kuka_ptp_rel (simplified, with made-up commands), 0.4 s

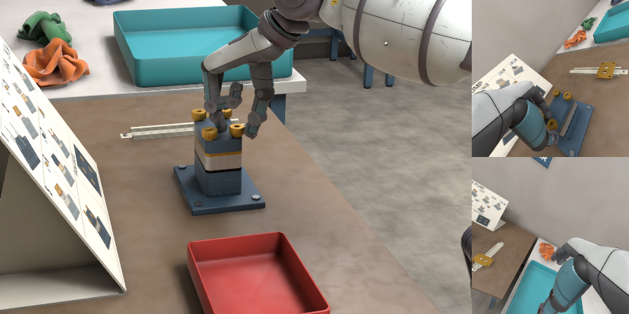R joints 29 106 -4 127 85 -58 42, 545 -429 444, 0 0 -100, 100 0 0, 119, tips 21 -14 152, 30 130 154, 6 130 155. L joints 61 54 -54 111 52 -60 22, 682 200 134, 1 0 -100, -88 48 0, 15, tips 20 -32 153, 23 -82 155, 9 -54 83. Torso joints 523. Camera 837 1342 585, -12 -91 -40, -99 13 1

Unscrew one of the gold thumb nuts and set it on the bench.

R: PTP_REL {A1 -0.34, A2 -0.09, A3 0.03, A4 -0.08, A5 -0.13, A6 0.06, A7 -0.02}
L: PTP_REL {A1 5.14, A2 -0.52, A3 -3.60, A4 -8.53, A5 26.28, A6 2.00, A7 -40.63}
L: GRIP(15.4)
L: SET_middle({middle_x 0.0, middle_y 0.4, middle_z 4.2})
SET_torso({t1 0.9})
